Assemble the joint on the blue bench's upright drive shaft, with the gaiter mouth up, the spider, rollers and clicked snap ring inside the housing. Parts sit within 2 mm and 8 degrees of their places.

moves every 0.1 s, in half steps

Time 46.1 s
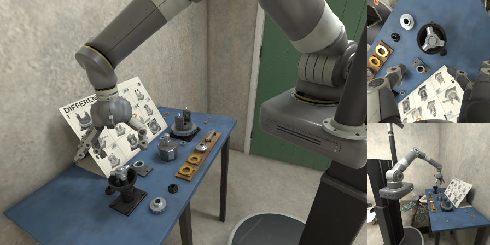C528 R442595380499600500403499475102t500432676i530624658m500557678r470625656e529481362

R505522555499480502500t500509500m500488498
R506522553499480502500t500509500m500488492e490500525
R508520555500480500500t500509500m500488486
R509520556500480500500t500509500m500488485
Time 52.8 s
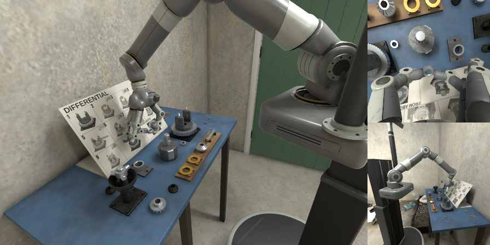C528 R455606426512597479428494431021t500476658i530605672m500520660r470599675e519484402

R477466436485532487500
R478470438484532488500e491512489
R480474442484532488500
R484476444483532490500
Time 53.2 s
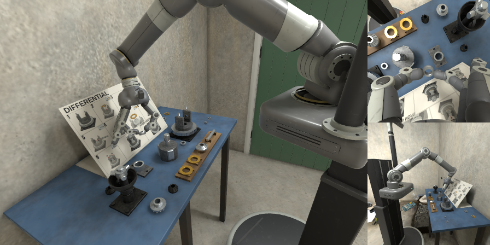C528 R450600412514593465412495452021t500476658i530608670m500520660r470598675e518486399

R481478447481532492500
R483480451481532492500
R485484452482532494500
R487486453482532494500
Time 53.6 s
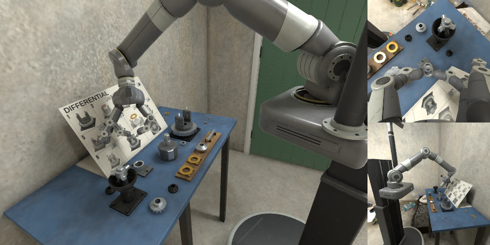C528 R446595401508586450403496476021t500476658i530608670m500520660r470598675e518486400

R488488455481532496500
R488490459480532498500
R490492463481532499500e506490495
R491492464481532499500e509486491
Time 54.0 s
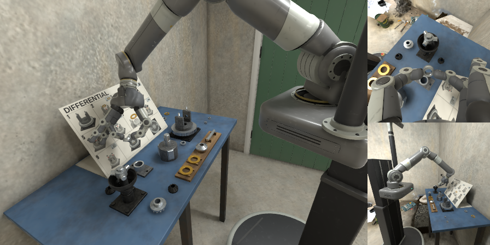C528 R443593391496578437400496502021t500476658i530608670m500520660r470598675e519484399

R491494464480532500500e511484495
R492496467480532503500e512484497
R493496468482534504500
R495496469482534504500
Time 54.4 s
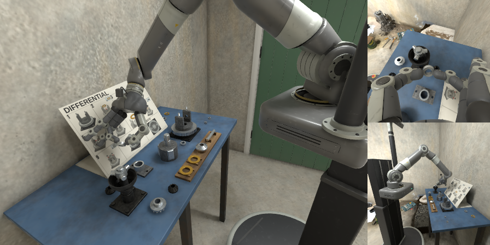C528 R441592383478568430404497528021t500476658i530608670m500520660r470598675e522480398

R495496472481532506500
R494500474483532507500
R494498474483532507500
R497498473484532508500
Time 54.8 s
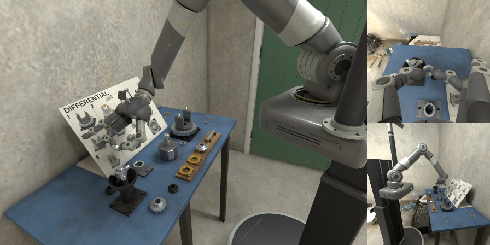C528 R439591377457556430414498551021t500476658i530608670m500520660r470598675e525477397

R497498476483532510500e509490487
R497500476485532511500
R496500478486532512500
R498498479486534512500
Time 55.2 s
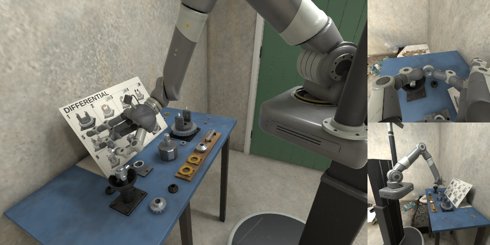C528 R438591372436544437429498571021t500476658i530608670m500520660r470598675e526475394

R500498480485534514500
R498498479487532515500
R496500482490532515500
R497500483488534516500
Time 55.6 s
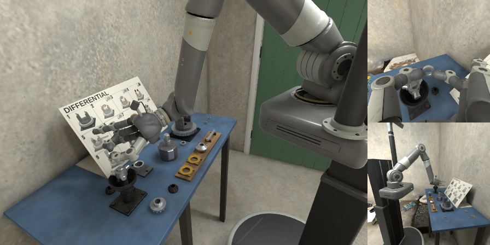C528 R437591368418531452450499586021t500476658i530608670m500520660r470598675e526476389

R499498484490534517500
R497496483493534517500
R497498483493534517500
R497498483493532520500
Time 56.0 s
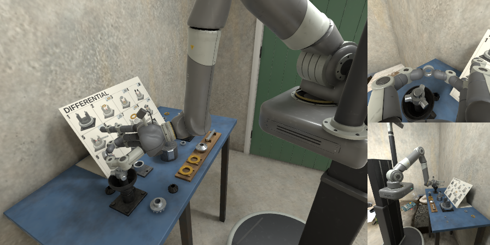C528 R436590365405517474473499596021t500476658i530608670m500520660r470598675e523481379

R497500483493532520500
R497504483494532518500
R499510484497530518500e472546487
R500518490500524514500e462552519
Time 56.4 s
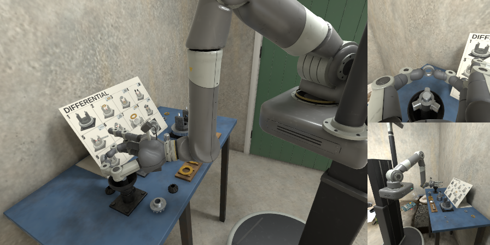C528 R436591362400504496496499600021t500476658i530608670m500520660r470598675e519490371

R496524499497518510500e464550523
R498516496498508506500e478532514
hold
hold
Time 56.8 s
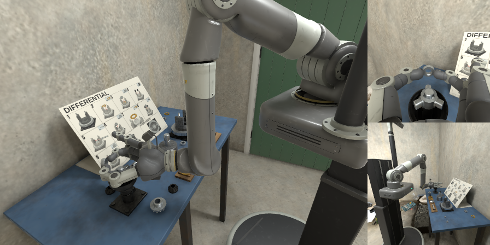C528 R436594362400500502502500600021t500476658i530608670m500520660r470598675e514497374

hold
hold
hold
R502500501
hold
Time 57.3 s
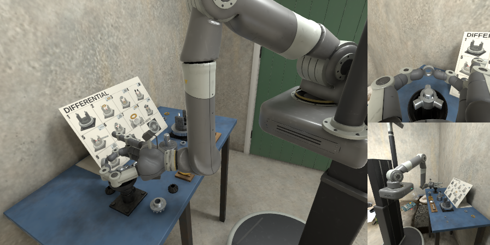C528 R436594362400500502502500600021t500476658i530608670m500520660r470598675e514497374

hold
hold
R500516500500502500500e489516512
R500532500500504497500e480530525
R500536503e477532528
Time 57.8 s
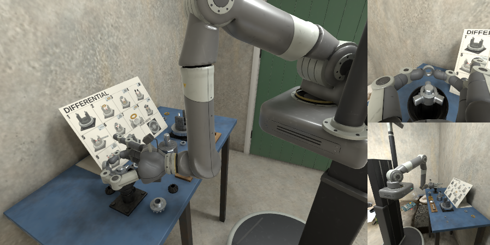C528 R436598362400501504504500600021t500476658i530608670m500520660r470598675e512500377

R502530501500502497500e480532528
R503528500e484528523
R500520500e488524516
R500510500e493514517
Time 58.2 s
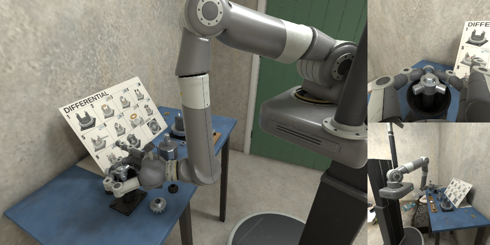C528 R436604362400502505505500600021t500476658i530608670m500520660r470598675e508506382

R503502500e496506517
R507500500e497502510
R509500501500498500500
R507500500500496500500
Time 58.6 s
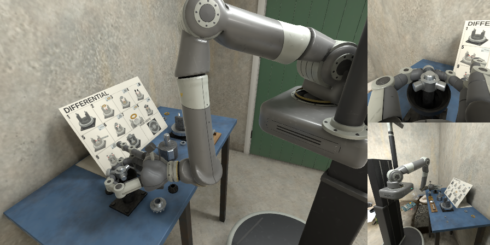C528 R437604362400502504504500600021t500476658i530608670m500520660r470598675e508507384

R507498500500496500500
R509500501500494500500
R509500501500492500500
R504500501500494500500
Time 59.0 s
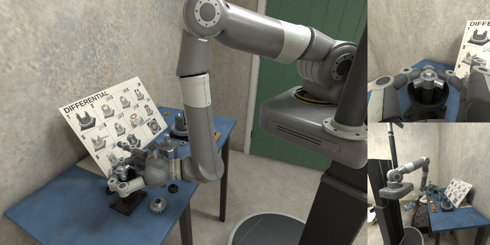C528 R439604362400503499499500600021t500476658i530608670m500520660r470598675e508506384

R502500501
hold
hold
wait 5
Rt500503499m500495498r500499500
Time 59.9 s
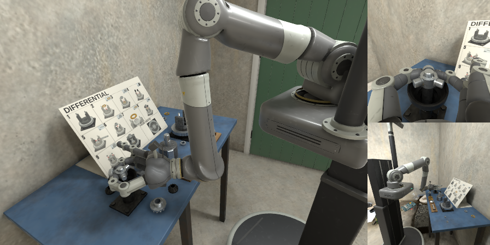C528 R439604362400502499499500600021t500476658i530608670m500520660r470598675e508506384

Rt500501500m500499500r500499500
Rt500499500m500501500r500501500
Rt500497500m500503500r500501500
Rt500496500m500505500
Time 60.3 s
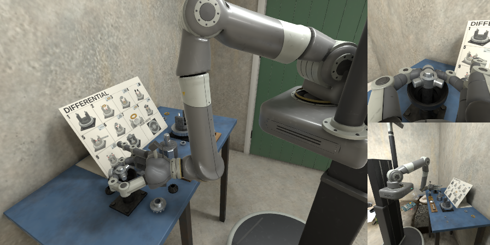C528 R439604362400503499499500600024t500474658i530608670m500522660r470599675e508506384

Rt500495500i500504497m500506500r500506497
Rt500497500i500507495m500504500r500514492
Rr500519488
Ri500512491r500515489
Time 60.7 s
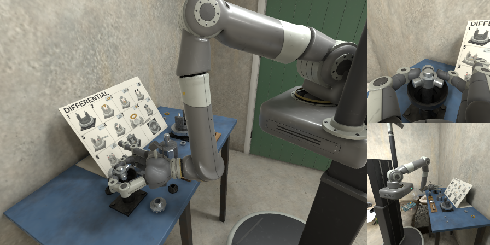C528 R439604362400503499499500600032t500471658i530613667m500526660r470614666e508506384

Rr500510492
R497500500i500509492r500509492
R490498500i500505496r500509492
R483498500i500505496r500508493
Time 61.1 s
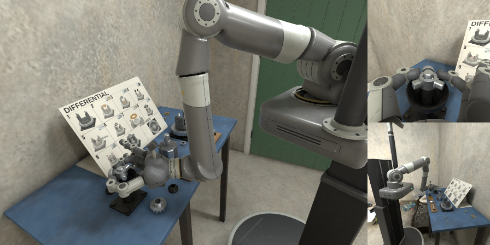C528 R437604362400502499499500600032t500471658i530620661m500526660r470619662e508506385

R483498500i500505496r500503497
R487500501r500505496
Rr500504496
Rr500505496
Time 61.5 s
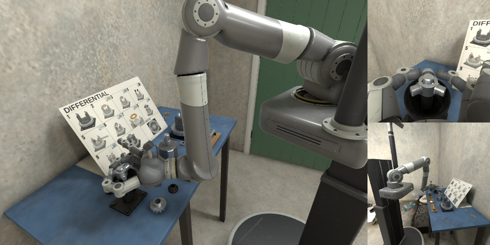C528 R435604362400502499499500600032t500471658i530624657m500526660r470621660e508506386

Rt500504500m500496500
Rt500505500m500495500
Rt500505500m500495500
Rt500499500m500499500
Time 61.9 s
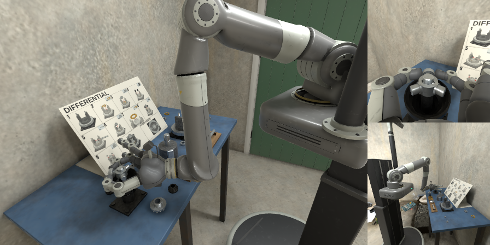C528 R435604362400502498498500600026t500474659i530624657m500523661r470625657e508506386

Rt500501498i500499501m500497498r500499501
Rt500503497i500495504m500494496r500495504
Rt500505497i500493506m500492496r500493506
R503500500i500493506r500493506
